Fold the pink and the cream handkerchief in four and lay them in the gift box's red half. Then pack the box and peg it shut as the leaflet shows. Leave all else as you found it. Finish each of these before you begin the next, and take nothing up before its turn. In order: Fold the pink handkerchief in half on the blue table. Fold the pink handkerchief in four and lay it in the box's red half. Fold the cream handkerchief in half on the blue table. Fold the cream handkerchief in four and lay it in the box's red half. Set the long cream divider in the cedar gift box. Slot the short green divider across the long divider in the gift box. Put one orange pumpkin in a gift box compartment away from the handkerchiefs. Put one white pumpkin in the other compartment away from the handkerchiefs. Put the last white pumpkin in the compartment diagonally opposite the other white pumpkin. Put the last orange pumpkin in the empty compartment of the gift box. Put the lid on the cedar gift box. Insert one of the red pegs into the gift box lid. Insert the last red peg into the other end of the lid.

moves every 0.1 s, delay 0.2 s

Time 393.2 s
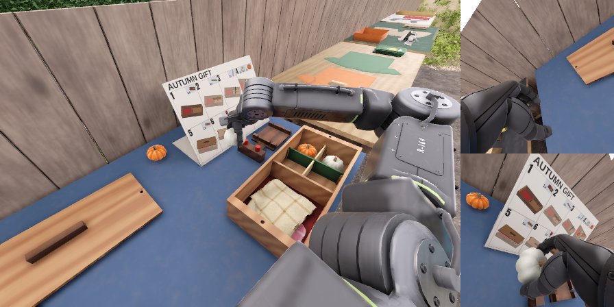C543 R510593365499600504470496595061t512503605i520577605m505576605r492536547l482535543e592556319 L376580198500600500589500455045t513489605i517433605m503432605r489432602l476430592e433556124 E460543

R551499491500511499500e527515464
R551500490500511499500e526507461
R550499490500511499500e526503459
R547500491500510500500e523499459
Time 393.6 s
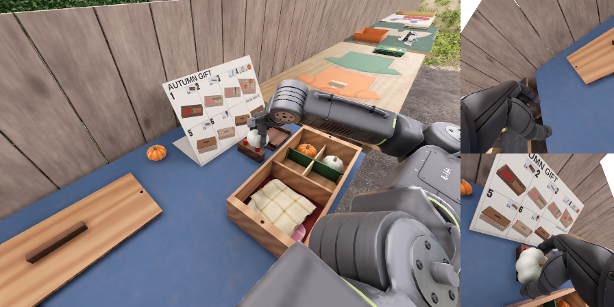C543 R527592363499600504482496598061t512503605i520577605m505576605r492536547l482535543e602563306 L374580200500600500589500454045t513489605i517433605m503432605r489432602l476430592e431555126 E460543

R544501491500509499500e518495462
R540502492500508499500e516492464
R535503493500508499500e513490468
R528507495499507500500e510488474
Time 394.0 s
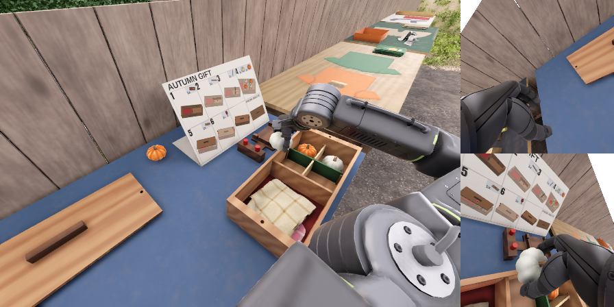C543 R544593359500600504493496600061t512503605i520577605m505576605r492536547l482535543e609562292 L376580199500600500589500455045t513489605i517433605m503432605r489432602l476430592e433556125 E460543

R520509496499506500500e507487481
R512510498500504500500e504486489
R506509499e501491494
Re501494498
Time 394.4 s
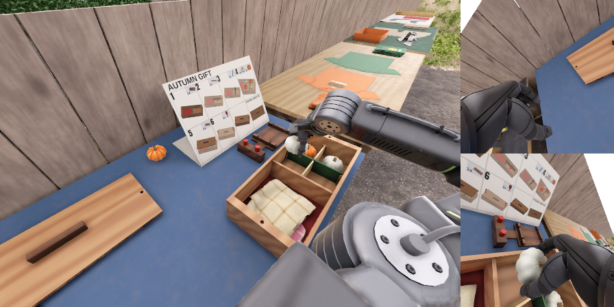C543 R553595358500600503502497600061t512503605i520577605m505576605r492536547l482535543e612558284 L374580200500600500589500454045t513489605i517433605m503432605r489432602l476430592e431555126 E460543

hold
hold
hold
hold
